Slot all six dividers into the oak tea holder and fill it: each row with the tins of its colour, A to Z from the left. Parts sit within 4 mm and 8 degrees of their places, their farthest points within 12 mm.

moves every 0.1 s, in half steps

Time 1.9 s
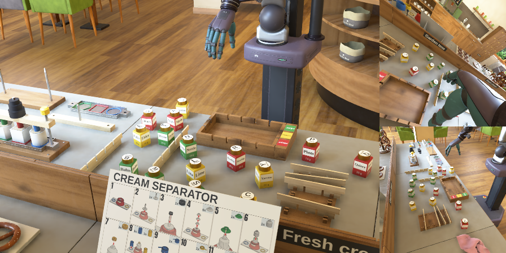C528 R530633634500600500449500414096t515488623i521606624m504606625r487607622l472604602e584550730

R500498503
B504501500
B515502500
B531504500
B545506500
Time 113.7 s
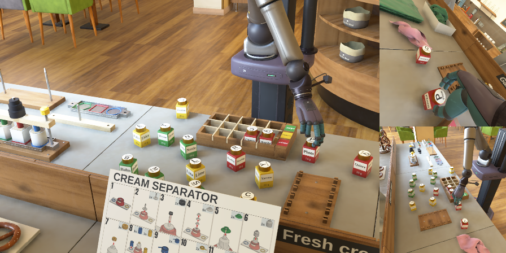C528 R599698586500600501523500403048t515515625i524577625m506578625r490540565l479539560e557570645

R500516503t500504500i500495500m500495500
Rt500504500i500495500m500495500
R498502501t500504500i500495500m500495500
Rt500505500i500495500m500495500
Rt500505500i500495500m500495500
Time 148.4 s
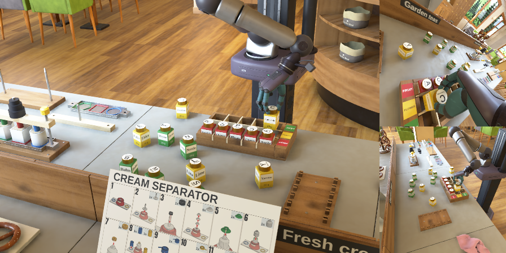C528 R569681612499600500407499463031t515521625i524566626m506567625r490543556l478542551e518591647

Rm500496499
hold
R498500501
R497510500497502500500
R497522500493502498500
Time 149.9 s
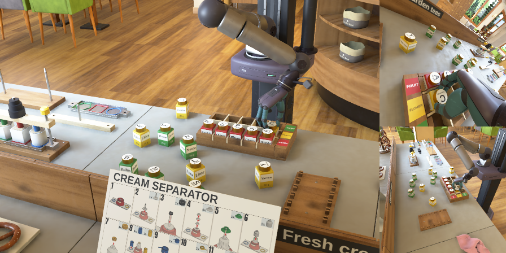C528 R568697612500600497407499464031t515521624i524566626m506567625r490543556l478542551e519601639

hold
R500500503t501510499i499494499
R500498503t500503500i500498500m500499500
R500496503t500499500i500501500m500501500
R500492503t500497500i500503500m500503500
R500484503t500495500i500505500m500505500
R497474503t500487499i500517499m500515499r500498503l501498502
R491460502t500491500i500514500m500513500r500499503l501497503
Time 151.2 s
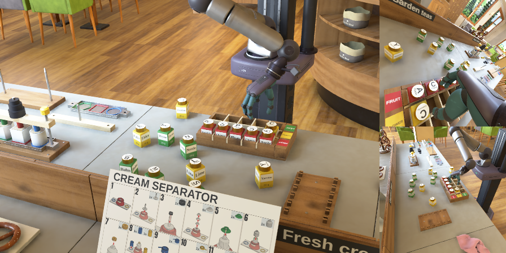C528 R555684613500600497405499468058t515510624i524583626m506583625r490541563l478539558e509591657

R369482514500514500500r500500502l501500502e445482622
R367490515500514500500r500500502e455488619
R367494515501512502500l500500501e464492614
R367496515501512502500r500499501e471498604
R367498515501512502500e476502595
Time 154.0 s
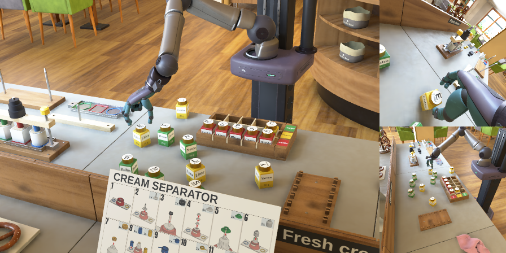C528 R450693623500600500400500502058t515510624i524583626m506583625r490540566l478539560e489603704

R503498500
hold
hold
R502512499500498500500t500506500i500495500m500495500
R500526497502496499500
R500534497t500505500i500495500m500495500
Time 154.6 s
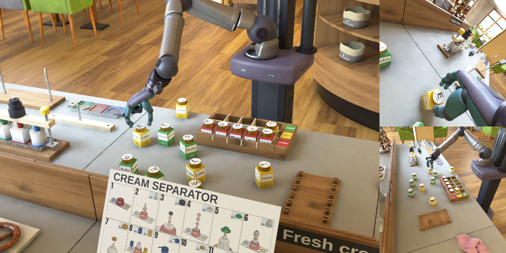C528 R450695623500600500400500502050t515514624i524580626m506580626r490540566l478539560e489604704

R500528497t500504500i500494500m500495500
R503516500t500504500i500494500m500495500
R501506502t500504500i500494500m500495500
R501500502t500504500i500494500m500495500
R501500502t500504500i500494500m500495500
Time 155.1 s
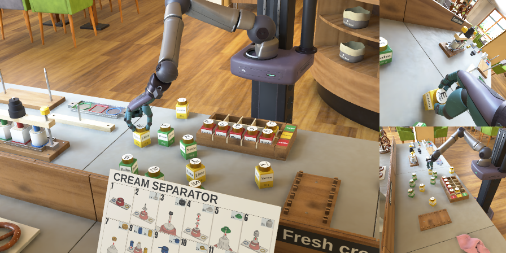C528 R450699622500600500400500501037t515520624i524571626m506572626r490540566l478539560e488606703

Rt500504500i500493500m500495500
Rt500499500i499499499m500494500
Rm500494500
R503498500t500507499i499494499m500499499
R503492500t501514498i499491499m500498498r500500497l501501498
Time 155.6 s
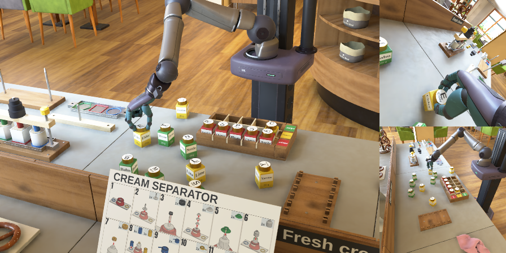C528 R450699622500600500400500501032t515520624i524566625m506567626r490540566l478539560e488606703

R503482500t501518496i499491498m500496497
R501462502t501512498i499494498m500496498r500500497l501501497e506486510
R504442502i499493498m500496499r500500497
R511416501t501510498l500500498
R524396500500498500500t502511498m500495499r500500497l500500498
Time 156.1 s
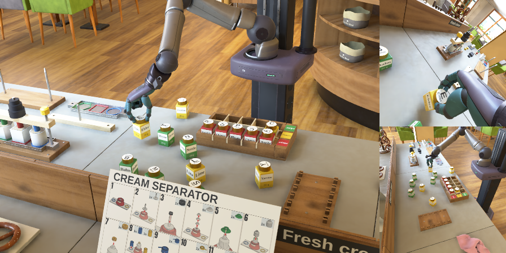C528 R451688622500600500400500501031t515521624i524567626m506568625r490540561l479540556e490602705

R544388499500496500500t502513497i499492498l500500498e532436522
R565394499500492500500t502514497i499491498m500494498r500501497l500501498e537438524
R587410496500490500500t501515497l500501498e537442521
R604426497500490500500r500501498l500501498e539444514
R616446497500488500500r500501498l500501498e535450507
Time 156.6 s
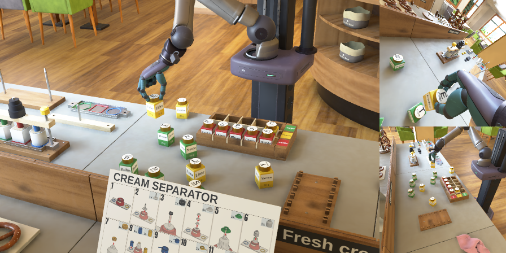C528 R467668622500600500400500495031t515521624i524567626m506568625r490541557l478541552e498588709

R624462496500488500500e531456502
R628478495500488500500e527464495
R629488493500486500500t502515497r499501499e524470487
R631498495502486499500e520474477
R629502496502486499500e516476470
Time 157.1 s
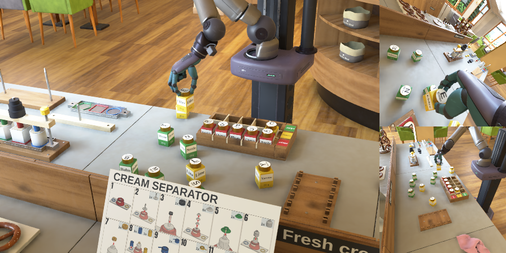C528 R492664620499600500401499486031t515521624i524567626m506568625r490542556l478542551e504579708

R629508496500488500500e514480461
R629510496500488500500t502513497r500501500e510484454
R629512496500486500500t502512498i499492498m500495499
R628514498502486499500t502511498m500496499
R629516496500486500500
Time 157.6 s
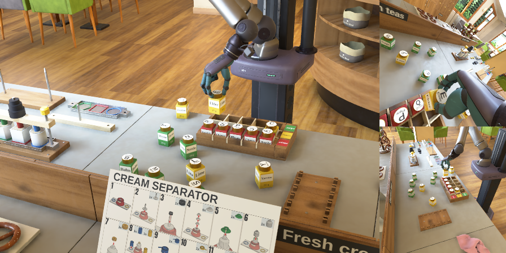C528 R521666619499600500403499476031t515521624i524566626m507568625r490543556l478542551e508575697

R628518498500488500500
R626522496500488500500
R624528496502488499500t501511498e526506393
R614538497500488497500e528516389
R597546498500490497500e527522391
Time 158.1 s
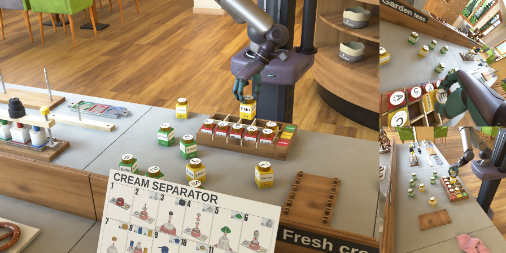C528 R550673618499600500406499466031t515521624i524566626m507568625r490543556l478542551e514575674

R562548499500492500500e522524412
R533544501500496500500
R510530502
hold
hold
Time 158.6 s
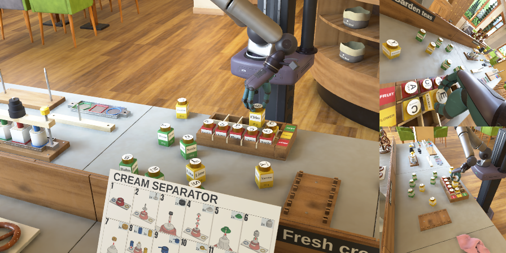C528 R556681618499600500407499464031t515521624i524566626m507568625r490543556l478542551e517579661

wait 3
R497498503
hold
hold
R500500503
hold
hold
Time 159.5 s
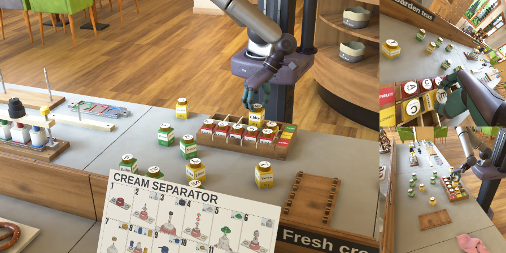C528 R556681618499600500407499464031t515521624i524566626m507568625r490543556l478542551e516579662

R500510503497498500500
R500522503497496500500
R500532503497496500500
R500532503
R500534503
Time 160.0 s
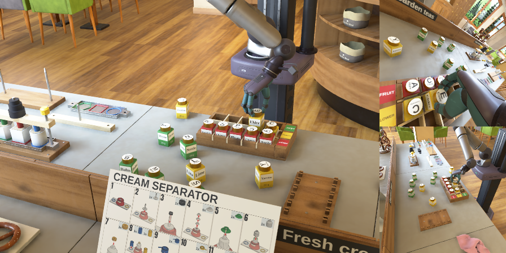C528 R556686618499600499408499462031t515521624i524566626m507568625r490543556l478542551e516581659

R500536503
R500542503
R498546501
R500540503
R500530503e497528476
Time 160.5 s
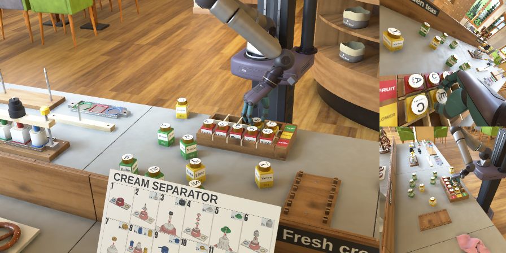C528 R556696618499600499408499462031t515521624i524566626m507568625r490543556l478542551e516588651

R500516503e498518486
Re499512493
hold
Rt502512498i498491497
Rt502513497i498490497m500495498
Rt501511498i499493498m500496499
R500500503t500504500i500498500m500499500
R500498503t500499500i500501500m500501500
R500496503t500497500i500503500m500504500
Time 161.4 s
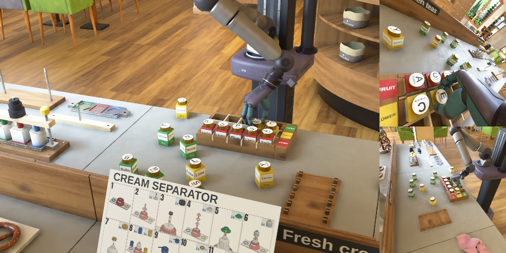C528 R556697618499600499408499462034t515519624i524567626m507568625r490543556l478542551e516590650

R501492502t500495500i500505500m500505500
R501484502t500487500i500518500m500515500r500498503l501498502
R500474503t500492500i500515500r500499503l500499503
R492464509t500496500i500509500m500508500r500498506l501498505
R483456517500498500500r500499504l500499504
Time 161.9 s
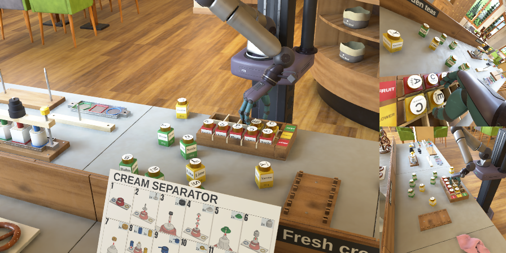C528 R556693618499600499408499462059t515509624i524584626m507583625r490541560l478540555e516586653

R459454535500496500500t500501500l500500502e478454588
R435458556500494500500r500500502l500500502e469450623
R414468572500494500500r500500502l501499502e465452652
R406478581500492500500r500500502l501499502e475456670
R405486583500492500500r500500502e487464681
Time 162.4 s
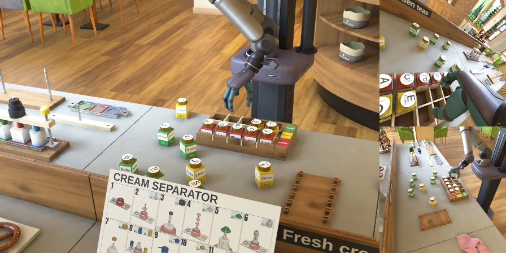C528 R540685631499600499409499458058t515510624i524584626m507583626r490541564l479539559e510576680

R403492584500492500500r500500502e503472686
R403494584500494500500e521480689
R402498585500494500500e540486686
R403498584500492500500e557494678
R402502585500492500500e571500664
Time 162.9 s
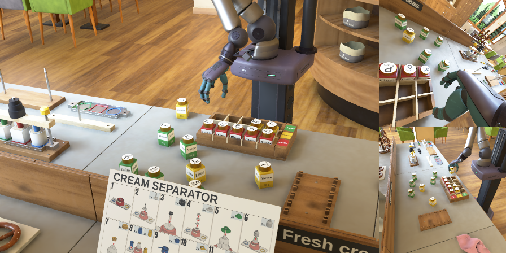C528 R518684649500600499412500452058t515510624i524584626m507583626r490541566l479539559e515571720

R403504584501492502500e580502640
R402506585501494502500e581504615
R403510584500494500500e573502585
R404514581500494500500e562488544
R410522576500494500500e539486514
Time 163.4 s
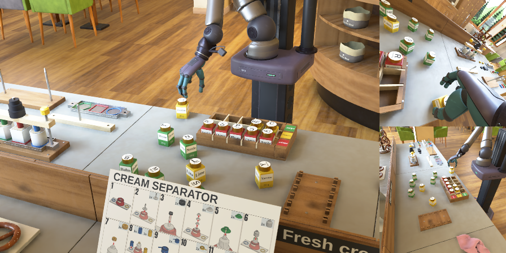C528 R497686667500600499415500447058t515510624i524584626m507583626r490541566l479539559e531571744

R420530567501494502500e513494499
R444536549e485512505
R468538530500498500500e471524509
R488528513
R495514504
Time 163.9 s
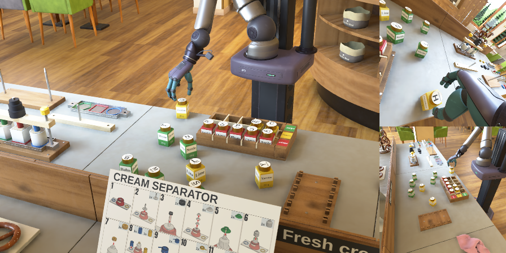C528 R487693676500600499417500445058t515510624i524584626m507583626r490541566l479539559e530573745

hold
hold
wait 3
R503498497
hold
hold
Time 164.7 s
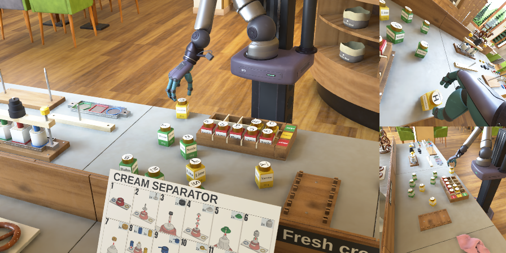C528 R487693675500600500416500445058t515510624i524584626m507583626r490541566l479539559e529573745

hold
R500516500500498500500t500505500i500496500m500495500
R500530500
R502536499t500505500i500496500m500495500
R502530499t500504500i500495500m500494500e470530508
R502518499501500502500t500504500i500494500m500494500
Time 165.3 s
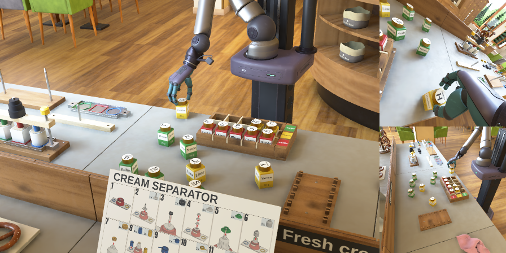C528 R487698675500600499417500444048t515515624i524579626m507578626r490541566l479539559e524580748

Rt500504500i500494500m500494500
Rt500504500i500493500m500494500
Rt500504500i500493500m500494500
Rt500504500i500493500m500494500
Rt500505500i499497499m500494500
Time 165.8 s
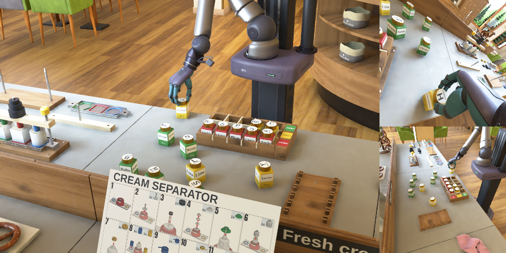C528 R487699675500600500417500444034t515520625i524569626m507568626r490541566l479539559e523580747

Rt500505499i499496499m500498499
R501500502t501511498i499494498m499496498r500500497l500501498
R501494502t501516496i499492498m499494497l501500497
R502484499t501515497r500500497l501501497
R505464496t501515497i499492498m500492498r500500497l501501498
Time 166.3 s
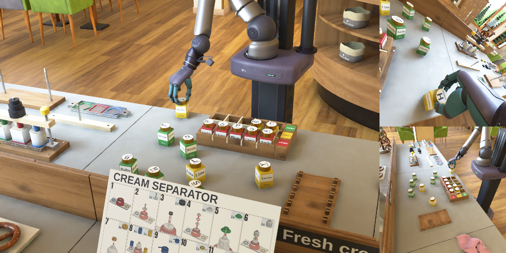C528 R487699676500600500417500444031t515522624i524567625m506568625r490541563l479539556e524579747

R512448490l501501498
R535436470500504500500r500500497l500500498
R559434446500506500500
R579440426500508500500r500501497l500500498
R588450418500510500500e558432396
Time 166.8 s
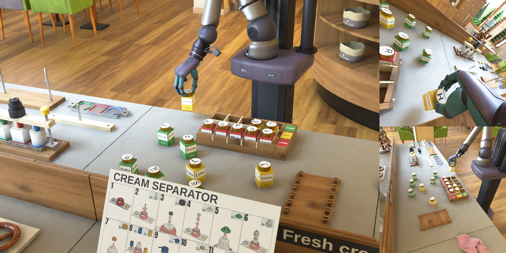C528 R496686668500600500415500447031t515521624i524567625m506567626r490541559l479540553e536562732

R594458416500510500500e557442395
R595464414500510500500t500515497m500493497r500501498l500501499e564450394
R597468413500510500500e568460398
R595472412500510500500e563472411
R595474412499510498500r500501499l500501499e533484431
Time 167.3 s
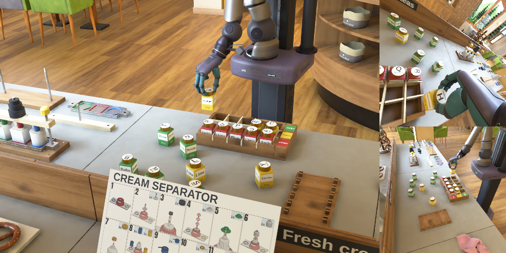C528 R514678650499600501412499453031t515521624i524567625m506567625r490542556l478541552e550552710

R595476412499510498500e487500445
R597482413499510498500e420520445
R594488416499510498500e389536424
R586502422500510497500e395542398
R574516433502508499500e425544380
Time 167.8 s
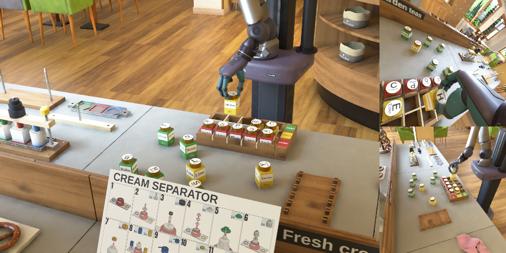C528 R535674631499600500408499460031t515521624i524567625m506567625r490543556l478542551e537556694

R553532454
R530542477
R512532495
hold
R500504503
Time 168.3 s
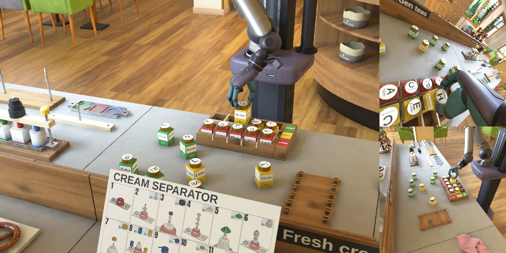C528 R544681623499600501407500463031t515521624i524567625m506567625r490543556l478542551e529563677

R500500503
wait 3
R500498503
hold
R498498504
hold
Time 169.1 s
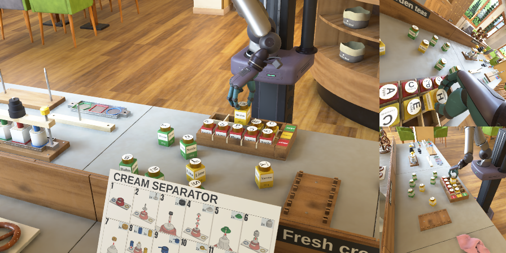C528 R544681623499600501407500463031t515521624i524567625m506567625r490543556l478542551e529563677

R500498503
Rt502515497
hold
R500504500498502501500
R499514498497502500500
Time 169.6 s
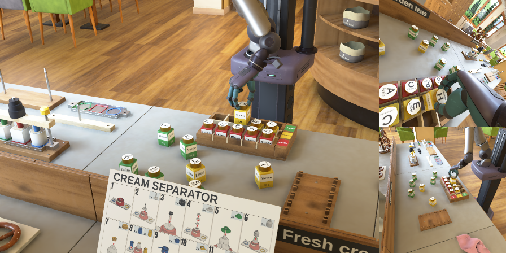C528 R544681623499600500407499463031t515521624i524567625m506567625r490543556l478542551e529563677

R499524498
R498530501
R500534503
R500536503
R500540503
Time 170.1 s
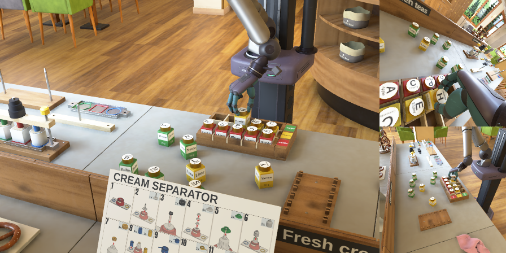C528 R543688623500600499407499464031t515521624i524567625m506567625r490543556l478542551e525568670

R500544503
R500544503
R501536502
R501524502
hold
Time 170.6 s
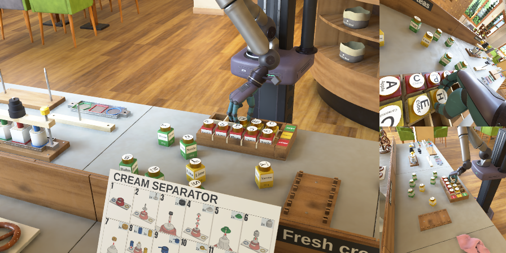C528 R543696623500600500407499464031t515521624i524567625m506567625r490543556l478542551e522575661

hold
R500500503
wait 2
R500498503t500508499i499496499m500496499
Rt500501500i500499500m500499500
R500496503t500498500i500502500m500502500
R501492502t500496500i500504500m500504500
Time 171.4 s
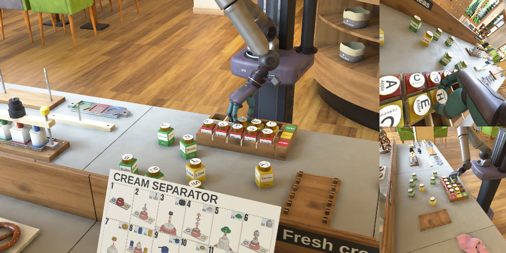C528 R543697623500600499407499464033t515519625i524568626m506568626r490543556l478542551e522575661

R501484502t500492500i500512500m500511500r500499502l500499501e500492516
R500474500t500489500i500515500m500514500r500498504l500498504e504482523
R495462497500502500500t500494500i500511500r500499503l501497504e510472536
R488454486500504500500r500499506l501499505
R472454461500510500500
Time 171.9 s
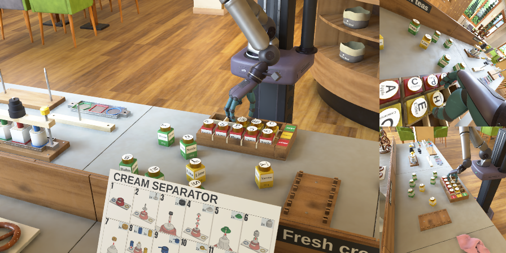C528 R543691622499600500407499464058t515510625i524583626m507583625r490541561l478539555e523571666

R455458436500516500500r500499504l500500503
R439468415500522500500
R431478406500524500500r500500502l500500502e479526481
R427486401500526500500e472538468
R429492400499526498500e472544458
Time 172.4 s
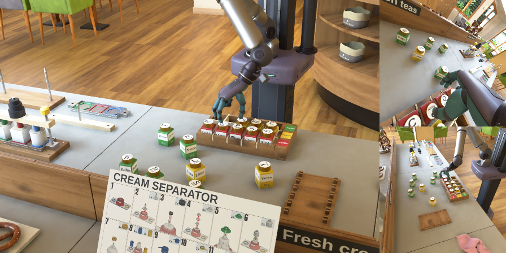C528 R530684604500600500402500479058t515510625i524583626m507583625r490540565l478539559e521572666

R429496400500524500500e478548450
R429498400498524501500e482552446
R427502401498524501500
R429504400498526501500
R430508402500526500500
